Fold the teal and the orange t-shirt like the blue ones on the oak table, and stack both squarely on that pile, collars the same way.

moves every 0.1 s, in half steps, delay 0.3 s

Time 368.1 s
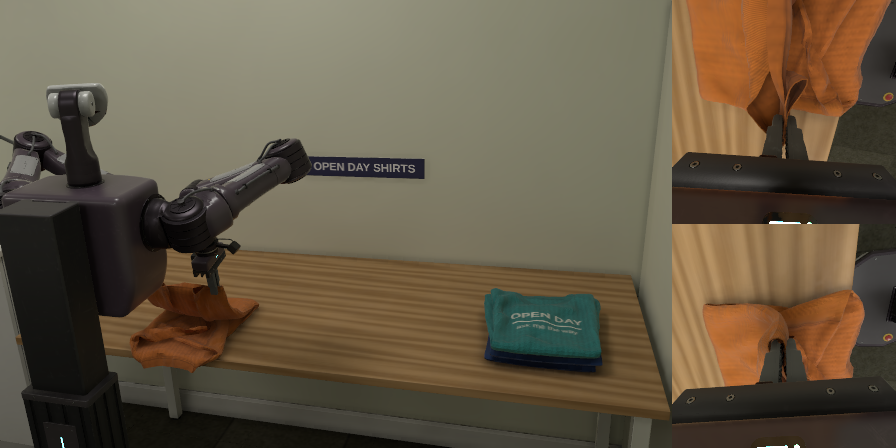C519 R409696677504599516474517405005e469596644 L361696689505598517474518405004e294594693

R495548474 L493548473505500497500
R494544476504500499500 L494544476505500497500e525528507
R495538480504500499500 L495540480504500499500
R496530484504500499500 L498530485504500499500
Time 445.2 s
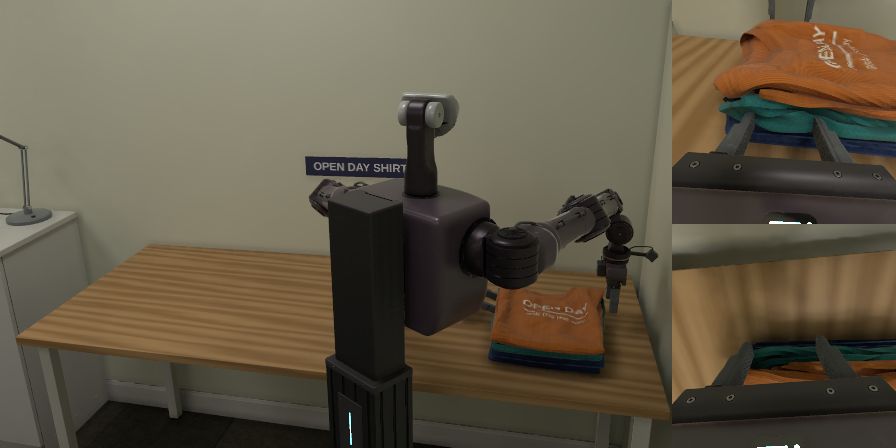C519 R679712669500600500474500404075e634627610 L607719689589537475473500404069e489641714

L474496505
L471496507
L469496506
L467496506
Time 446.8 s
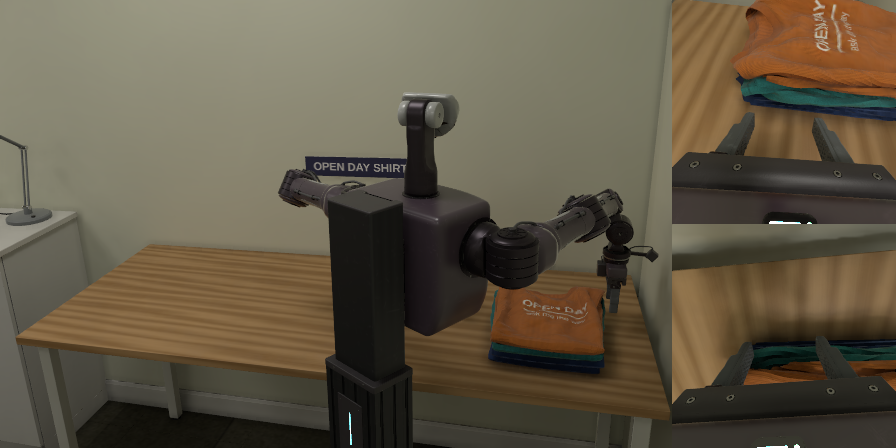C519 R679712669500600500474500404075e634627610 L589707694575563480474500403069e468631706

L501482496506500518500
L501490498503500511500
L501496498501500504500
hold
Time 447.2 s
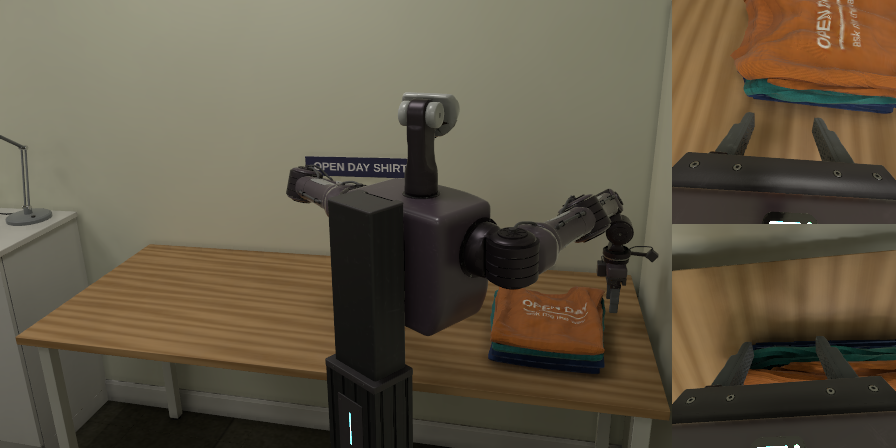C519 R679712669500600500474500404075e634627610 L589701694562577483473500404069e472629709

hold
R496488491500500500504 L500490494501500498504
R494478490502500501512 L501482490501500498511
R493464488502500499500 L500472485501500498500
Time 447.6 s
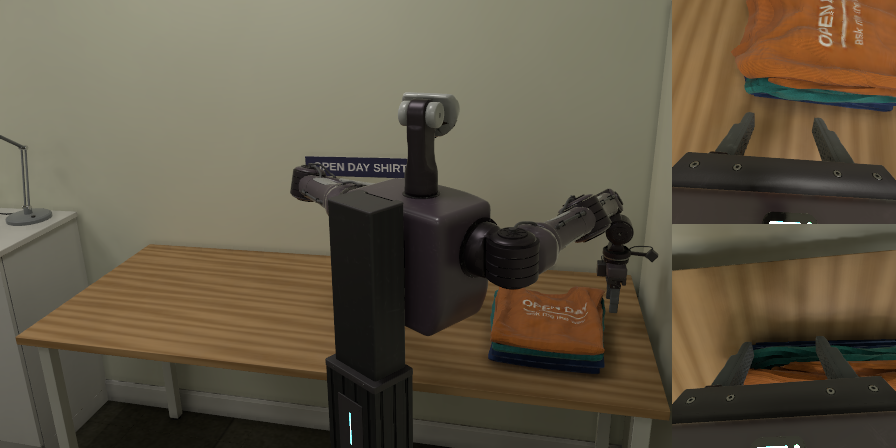C519 R679712669500600500474500404075e634627610 L589700694559579484474500404069e475628710

R492454485502500499521 L501462482499500498520
R492446485 L501456480499500498500
R492442485502500501510e510458480 L501454480499500496509
R491442487502500499500e508454477 L501452480499500496500
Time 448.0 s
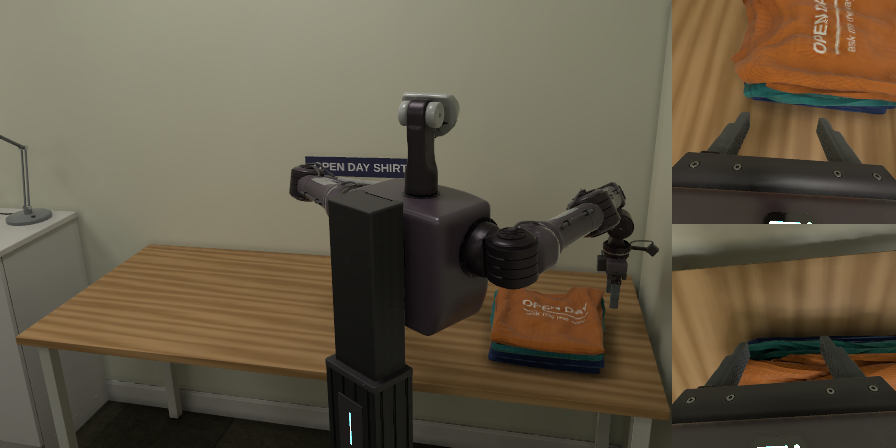C519 R679707668501600501474501404092e638623607 L590696692560578484474500404087e474628710

R492442485502500499504e503452480 L502452478499500496509
R488444482502500501500e502454478 L502452478499500496500
R483446479502500501500e501452473 L502452478499500496503
R476450475502500501500e504458468 L504452476499500496500
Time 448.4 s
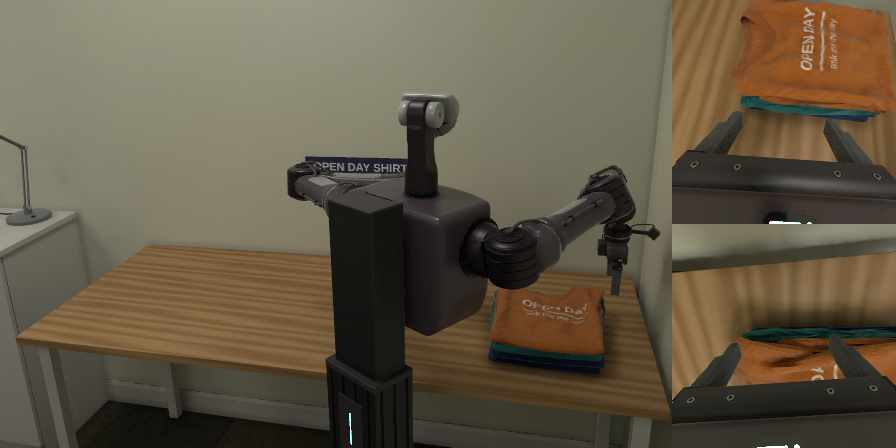C519 R677694666501600503474503404110e642613599 L590686688563576483474500403105e472627709

R472452472e503460466 L507454473499500496500
R472452472502500501500e499458467 L510456472499502496500
R472452472e499464467 L510456472499502496500
R472452472502500501500e496466468 L510456470498500493500
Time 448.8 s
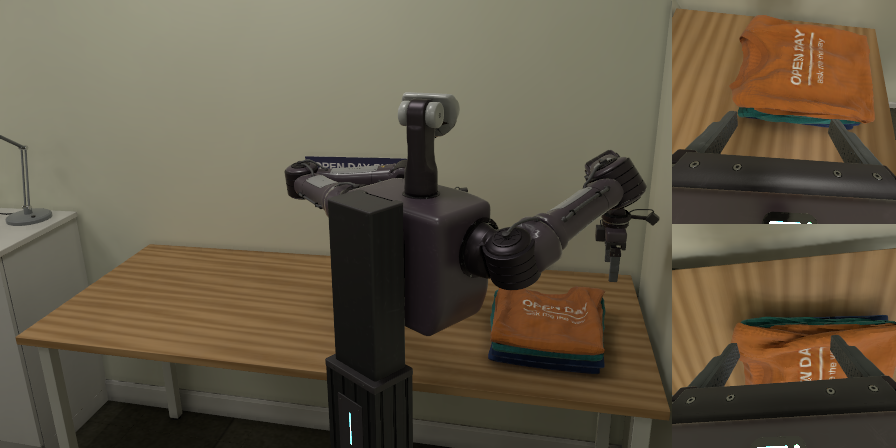C519 R673683662502600504474504404110e643602592 L591675684565574483474500403110e472626708

R472452474e489460470 L510456470
R472454474e489464472 L510456470499500496500
R474454474502500501500e493472471 L510458472500500494500
R474458474e491472473 L509460473498500493500
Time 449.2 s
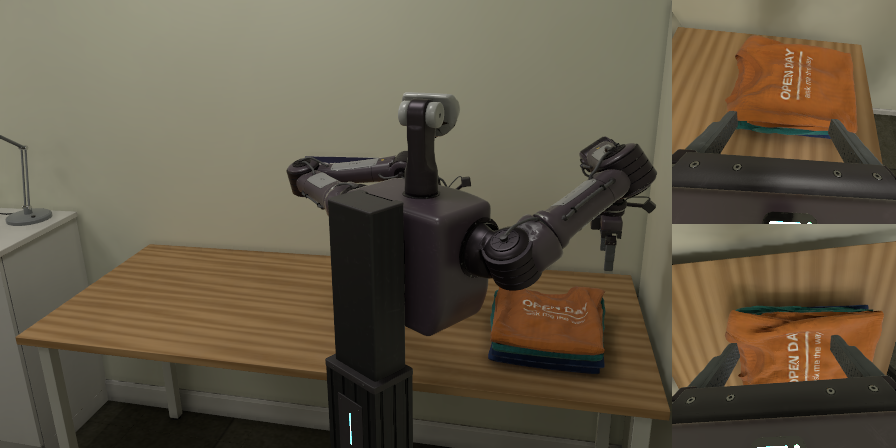C519 R667672656502600506474506404110e643593582 L593666678568571482474500403110e474624709

R478462475e485470477 L509464475
R482470483500500500500e487478486 L506472479499500498500
R487478488 L504480485e518510511
R494488492500500500500 L502488492501500498500e514516508
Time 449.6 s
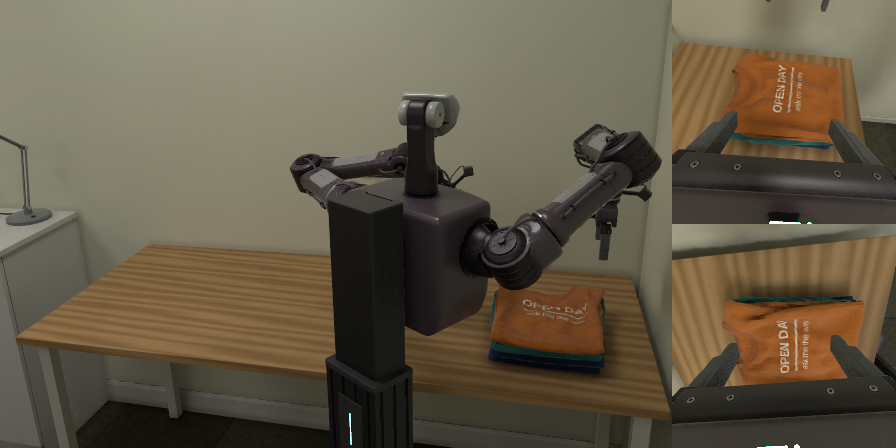C519 R661662651502600507474507404110e641585575 L595657672571568481474500403110e477622711

hold
hold
hold
hold
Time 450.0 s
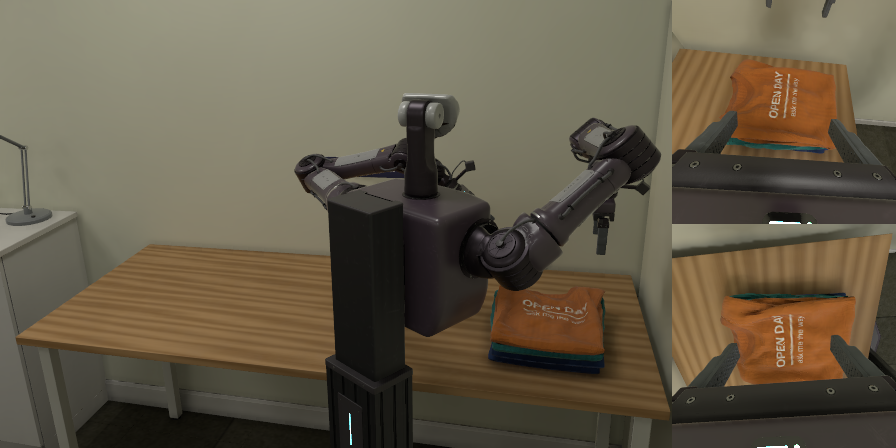C519 R659658649502600507474507404110e639582572 L596653670571567481474500403110e480622712

hold
R499500496
R500500494
hold
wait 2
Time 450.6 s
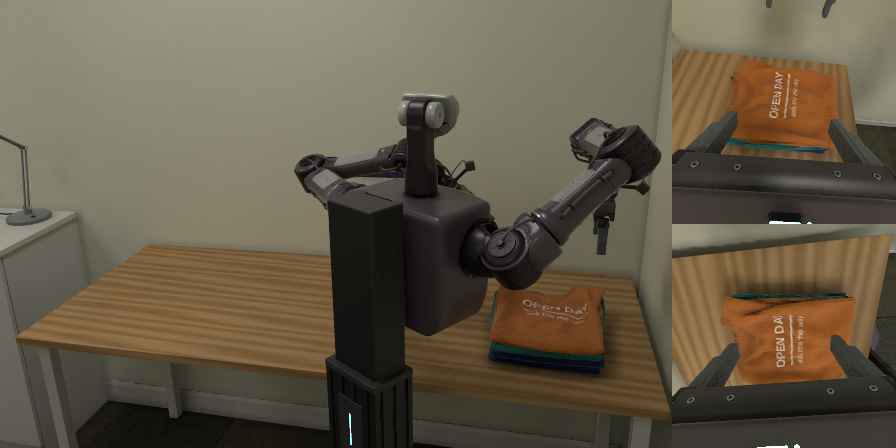C519 R659659649502600507474507404110e639581571 L596654670572567481474500403110e480622712

hold
hold
hold
hold
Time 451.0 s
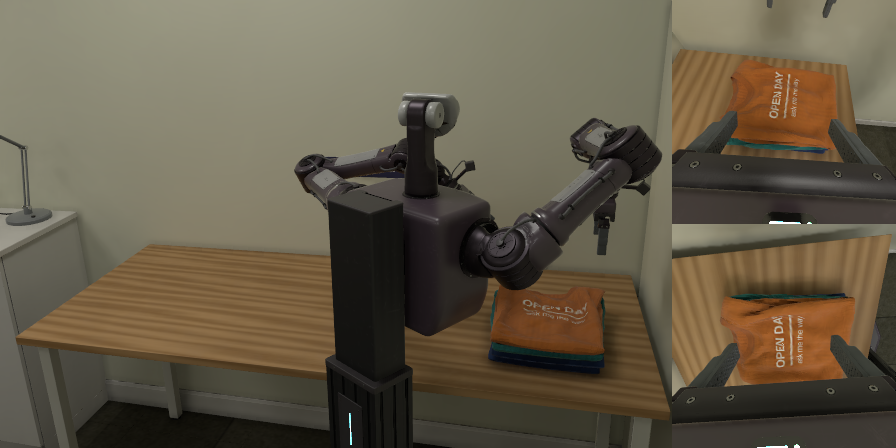C519 R659659649502600507474507404110e639581571 L596654670572567481474500403110e480622712

hold
hold
hold
hold
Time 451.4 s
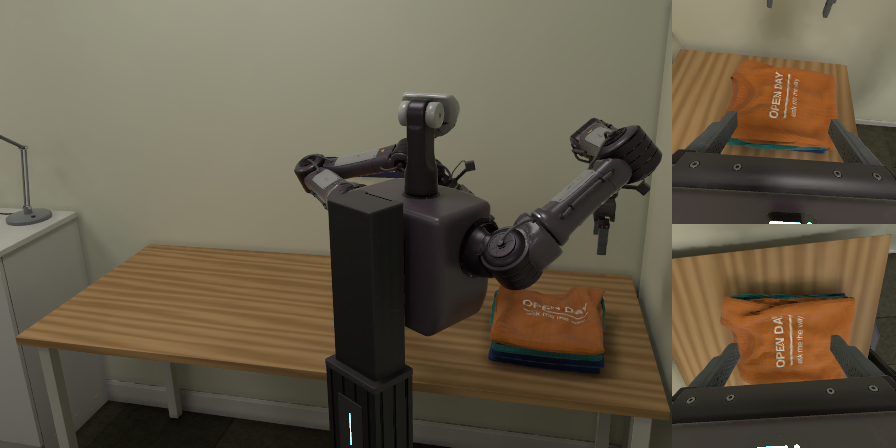C519 R659659649502600507474507404110e639581571 L596654670572567481474500403110e480622712

done
